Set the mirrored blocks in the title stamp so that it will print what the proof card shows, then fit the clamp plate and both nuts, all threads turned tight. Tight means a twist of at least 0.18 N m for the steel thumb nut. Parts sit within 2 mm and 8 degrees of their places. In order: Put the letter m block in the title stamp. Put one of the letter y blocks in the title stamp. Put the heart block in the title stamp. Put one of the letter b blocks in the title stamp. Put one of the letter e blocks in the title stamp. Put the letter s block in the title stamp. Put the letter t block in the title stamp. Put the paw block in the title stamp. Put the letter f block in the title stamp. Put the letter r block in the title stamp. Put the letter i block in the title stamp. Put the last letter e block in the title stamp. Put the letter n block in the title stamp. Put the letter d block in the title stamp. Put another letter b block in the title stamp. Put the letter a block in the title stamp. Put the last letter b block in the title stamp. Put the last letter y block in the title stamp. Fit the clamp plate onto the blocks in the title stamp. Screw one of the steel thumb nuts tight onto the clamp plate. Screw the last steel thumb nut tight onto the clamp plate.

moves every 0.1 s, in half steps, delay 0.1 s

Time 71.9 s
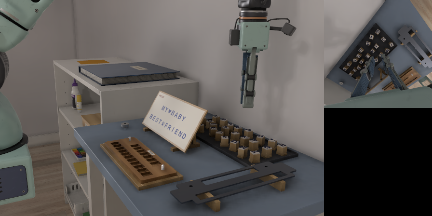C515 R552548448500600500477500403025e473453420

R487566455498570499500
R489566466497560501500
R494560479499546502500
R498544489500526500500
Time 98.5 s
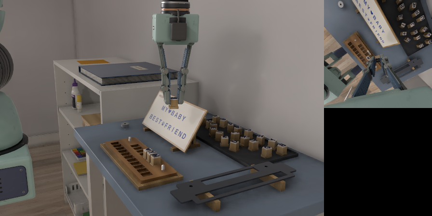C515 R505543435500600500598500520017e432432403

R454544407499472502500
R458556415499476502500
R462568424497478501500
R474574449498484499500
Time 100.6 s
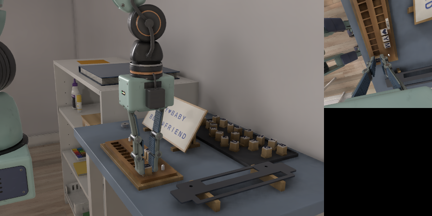C515 R493570410499600500589500545017e438433400

R500500500500500500508
hold
hold
R504484505
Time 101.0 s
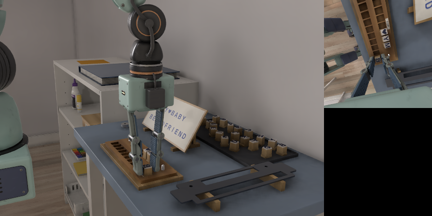C515 R493570410499600500589500545025e438433400

R512454515500504500500
R524436535500508500500
R539436557500510500500
R554444574500510500500
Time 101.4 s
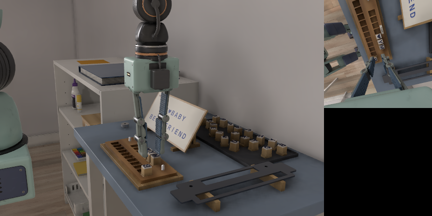C515 R498558417500600500592500540025e433432401

R557452581499512502500
R557458584500512500500
R561460586500512500500
R561466586502512501500
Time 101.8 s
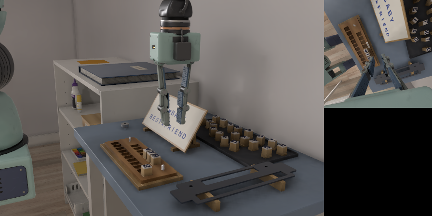C515 R510548435499600499595501532025e442434405

R561474589503512499500
R561480589501514498500
R563486590501514498500
R563500590501512498500
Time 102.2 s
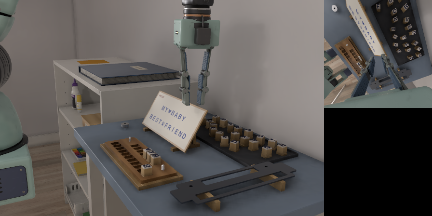C515 R523543455499600499598501522025e456440412

R562516587501512498500
R557540581501512498500
R547566567501512498500
R533580548501512498500
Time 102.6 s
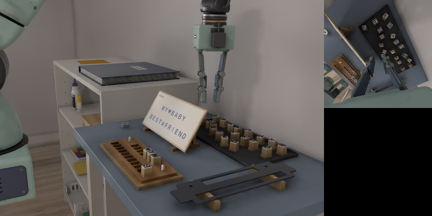C515 R535551472499600499599501513025e470452423

R518580524501510498500
R507564507
R502538501
R500518500
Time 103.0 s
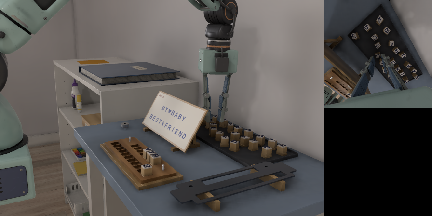C515 R538564476499600499600501509025e476458427

hold
hold
hold
hold
R500512500
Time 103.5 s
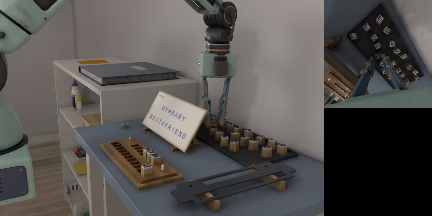C515 R538565476500600499600500509025e476458427

R498522499
R498528499
R501524498
R501516498
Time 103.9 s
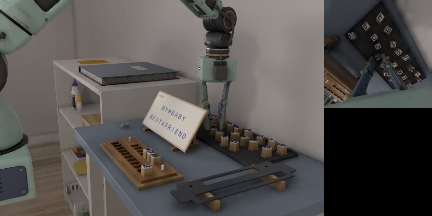C515 R537570476500600499600501509025e477460428

R500508500500500500484
hold
hold
hold
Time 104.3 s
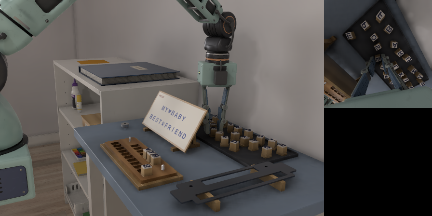C515 R537571476499600499600501509018e477460428

R500494500
R500466500500506500500
R501432498500516500500
R496412492500542500500
